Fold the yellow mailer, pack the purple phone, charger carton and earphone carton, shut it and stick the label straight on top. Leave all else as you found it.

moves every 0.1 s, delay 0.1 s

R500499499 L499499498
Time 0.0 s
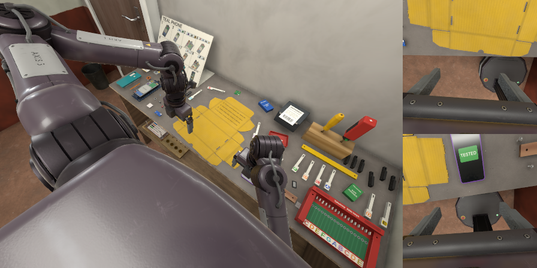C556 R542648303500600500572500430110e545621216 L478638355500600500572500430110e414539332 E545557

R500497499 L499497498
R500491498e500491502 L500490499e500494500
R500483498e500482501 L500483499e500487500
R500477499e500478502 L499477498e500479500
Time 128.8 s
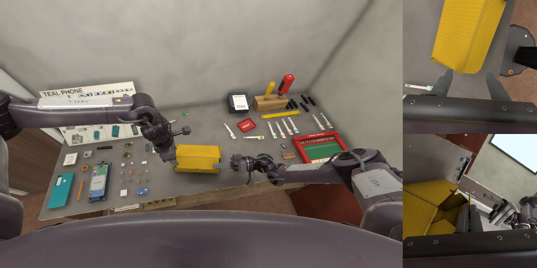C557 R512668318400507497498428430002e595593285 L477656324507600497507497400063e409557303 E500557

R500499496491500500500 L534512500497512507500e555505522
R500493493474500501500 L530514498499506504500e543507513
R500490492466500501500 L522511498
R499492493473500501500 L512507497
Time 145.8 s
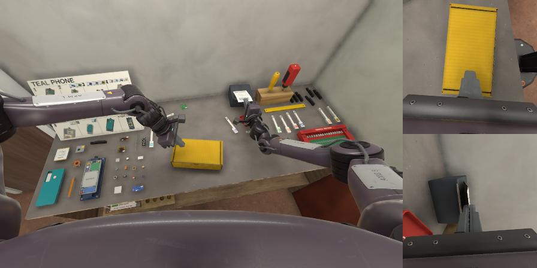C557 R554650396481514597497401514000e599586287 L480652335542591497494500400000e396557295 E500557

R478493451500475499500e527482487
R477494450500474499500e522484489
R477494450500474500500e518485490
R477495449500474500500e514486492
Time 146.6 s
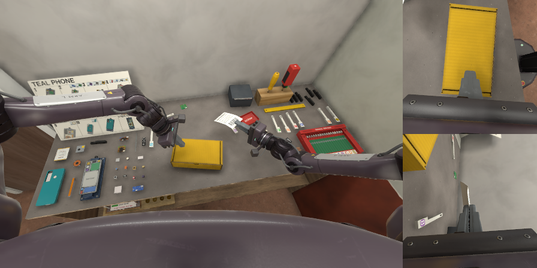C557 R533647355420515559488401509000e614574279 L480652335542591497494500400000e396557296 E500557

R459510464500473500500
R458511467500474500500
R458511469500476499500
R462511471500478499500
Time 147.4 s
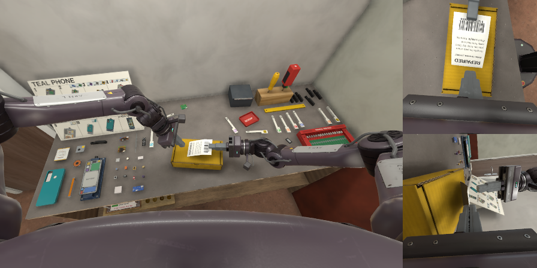C557 R507654334401515507485401501000e602579289 L480652335542591497494500400000e397557295 E500557

R500499499
hold
R500500499 L501500499
R500505500 L504506499
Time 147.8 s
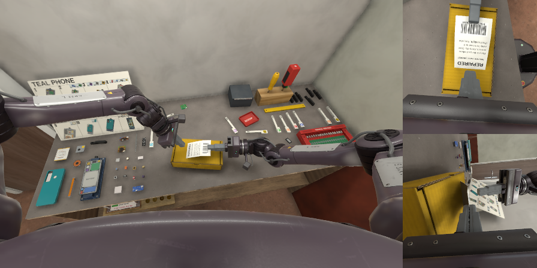C557 R507654333401515506485401501000e602579289 L480652335542591497494500400000e397557296 E500557

R500509500 L508513499
R500511500 L511516499
R499511500 L510515500
R499507499 L506515500
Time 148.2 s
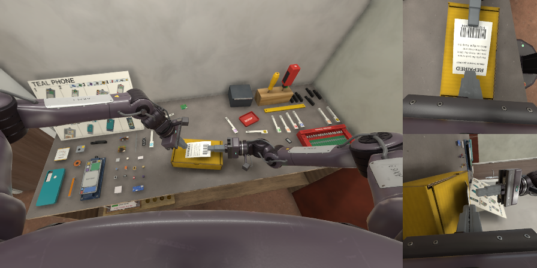C557 R506659334401515506485401501000e599583289 L484659335542591497494500400000e401561298 E500557

L501515499
L500512498
L500508499
L499506499
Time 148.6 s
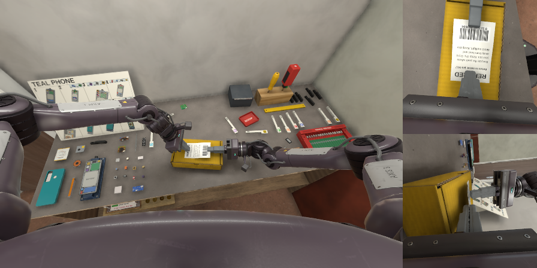C557 R506660334401515506485401500000e599584289 L485663336542591497494500400000e402563299 E500557

hold
hold
hold
R500498500498500500514
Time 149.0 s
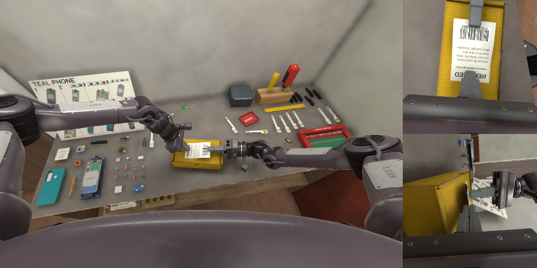C557 R506660334401515507485401499000e599584289 L485663336543590497494500400000e402563299 E500557

hold
R501497500
R501497500
hold
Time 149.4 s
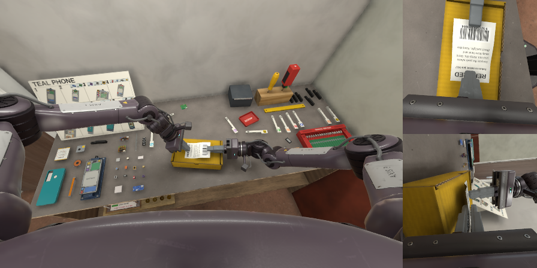C557 R506659335401515506485401501014e599583290 L485663336543590497494500400000e402563299 E500557

R502498499
R512497498
R524495497
R535492497
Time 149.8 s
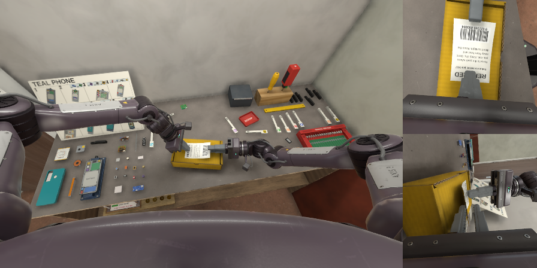C557 R512658334401515506485401501014e602581288 L485663336543590497494500400000e403563299 E500557

R539490498
R526493498
hold
hold
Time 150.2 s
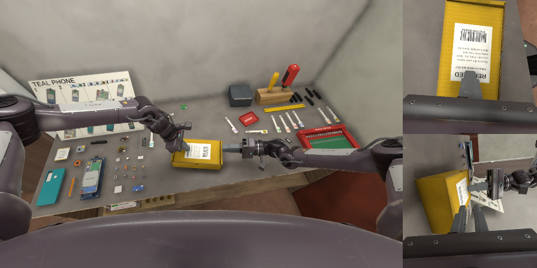C557 R523656333401515506485401501014e607578285 L484663336542591498494500400000e402563299 E500557

hold
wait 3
R499500500
hold
hold
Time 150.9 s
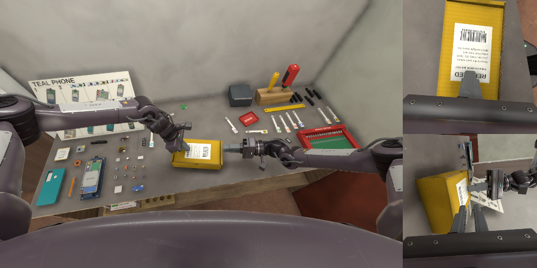C557 R522656334401515506485401501014e607578285 L485663336542591497494500400000e402563299 E500557

hold
R503497499500500499540 L504497498
R508494498500501499540 L511492498
R514490497500502499540 L522492498
R518487495500502498540 L528497496
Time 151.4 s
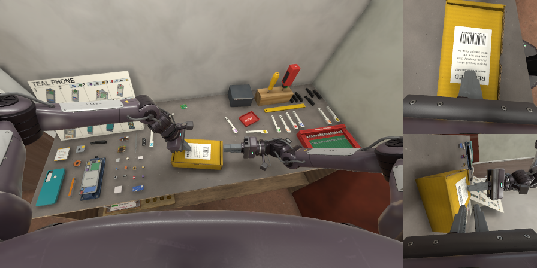C557 R526653332402516508484401502014e611575282 L490661335542591497494500400000e405563300 E500557

R521485495500502497540 L521505496
R522484495500502497538e518483484 L509509498
R521484495500502497500e518486480 L501507499
R520484495500503498500e516487480 L500502499e504499502
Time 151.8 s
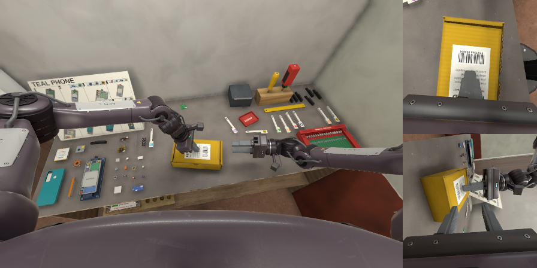C557 R535647331403521511479402502054e618567276 L495663335542591498494500400000e409566302 E500557

R520485496500503498500e513487481 L504497498e505496504
R520487496500502498500e511488484 L510492498
R515490496500501498500e507491489 L521492498
R509493497 L527497497
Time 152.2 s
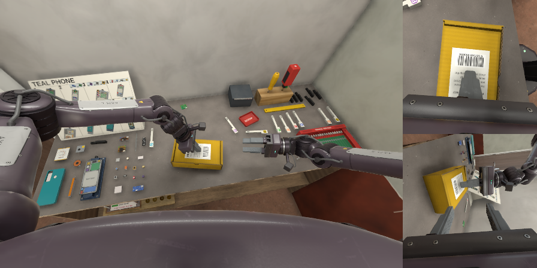C557 R544641330404524515477403503061e624561268 L501661335542591497494500400000e412564304 E500557

R503495498 L520505497
R500498499 L508510499
L501507499
hold
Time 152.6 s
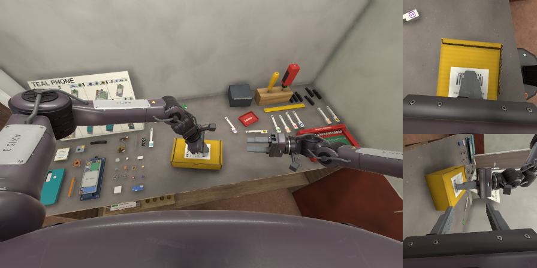C557 R545641330404524515476403503061e624560267 L506663334542591497494500400000e417567306 E500557

hold
hold
L495495498500500500540
L491487498500500500540
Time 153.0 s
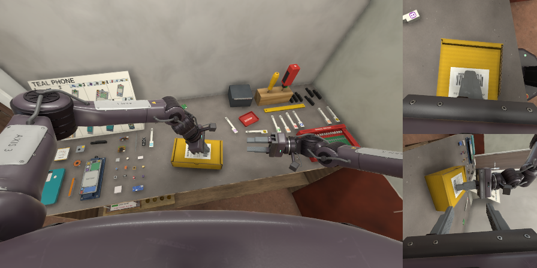C557 R545641330404524514476403503061e624560267 L506663334542591498494500400000e416566305 E500557

L483477499499498500540
L473472498498497501540
L461476497498495502540
L452482496497492502531e466483483
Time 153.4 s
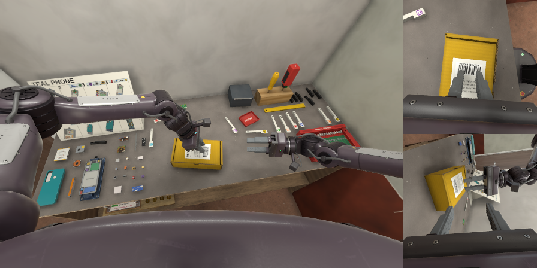C557 R545641329404524514476403503061e624560267 L497653334541591498497498400036e405560301 E500557

L448486495496491502500
L447487495496491503500
L447488495496491503500
L447488496497491503500
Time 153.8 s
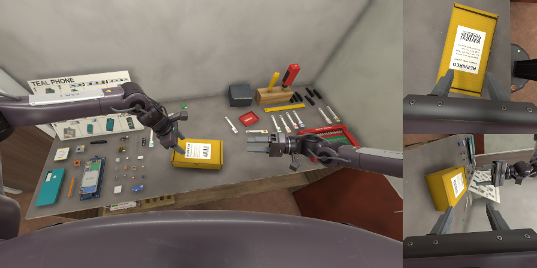C557 R545640329404524514476403503061e625560267 L475647332538592498511493401060e391554291 E500557

L449489496497492503500
L453490495496493502500e481489476
L464492496497494502500
L477495498498496502500
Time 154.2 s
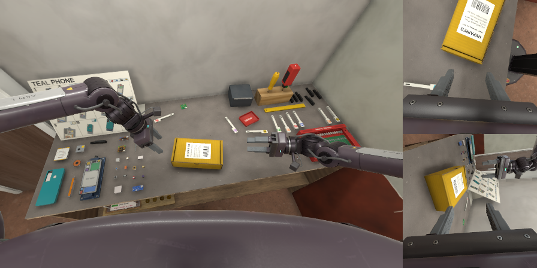C557 R545640330404524514476403503061e625560267 L454643331535594498524489403060e381551280 E500557

L489497498
hold
hold
hold
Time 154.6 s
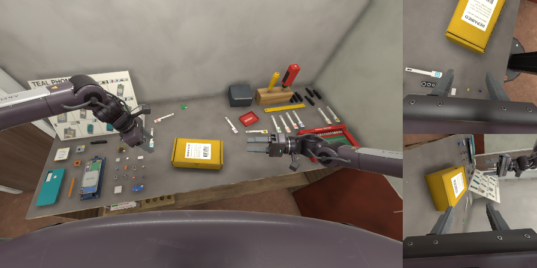C557 R545641330404524514476403503061e624560267 L450642330534594498526488404060e380550278 E500557

L500500499
hold
hold
hold
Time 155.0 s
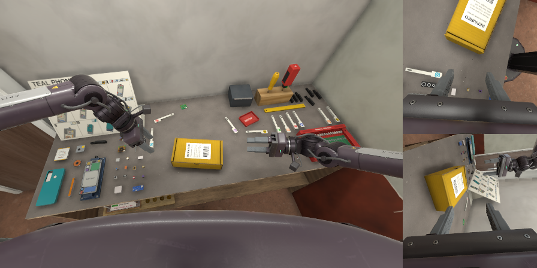C557 R545641330404524514476403503061e625560267 L450642330534594498526488404060e381550279 E500557

hold
hold
hold
hold
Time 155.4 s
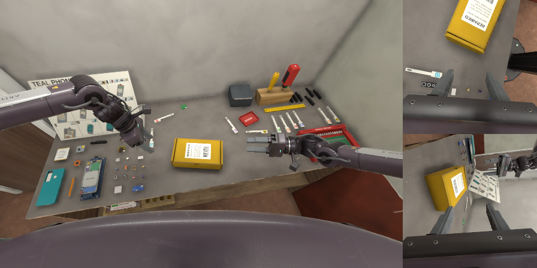C557 R545641330404524514476403503061e624560267 L450642330534594498526488404060e381550279 E500557

done
